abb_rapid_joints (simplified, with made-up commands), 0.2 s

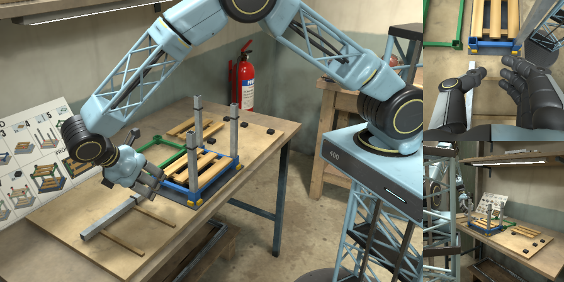R joints 13 49 0 85 -27 76 -120, 663 -262 137, -52 -33 -79, -52 86 -2, 28, tips 0 -27 176, 30 24 178, 0 24 178, -30 24 178. Torso joints 564. Base. Camera 831 584 718, -36 -81 -47, -91 41 -2
MoveAbsJ [13.0,49.3,0.1,85.0,-26.8,76.1,-120.0], v10, fine, tool0;
g_MoveTo 27.6;
Set_thumb [0.0,-26.8,175.5];
Set_index [30.3,24.4,178.0];
Set_middle [0.0,24.1,177.9];
Set_ring [-30.3,24.1,178.1];
Set_torso [564.2];
Set_base [0.0,0.0,0.0];

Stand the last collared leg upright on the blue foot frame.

MoveAbsJ [20.1,45.9,4.9,86.8,-21.5,63.0,-124.9], v200, fine, tool0;
Set_thumb [0.0,-27.0,175.5];
Set_index [30.3,24.1,177.9];
Set_middle [0.0,23.7,177.8];
Set_ring [-30.3,23.4,178.1];
